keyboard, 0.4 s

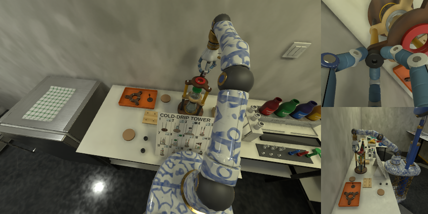R 265 456 607, 0 100 0, -97 0 -25, 24, tips 0 -20 147, 17 9 147, -17 11 147. Base. Head 8 53. Camera 775, 0 80 60, 100 0 0

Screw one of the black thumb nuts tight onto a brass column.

> e47 x18 thumb 0 10 -6 index -13 -6 -8 middle 11 -8 -8
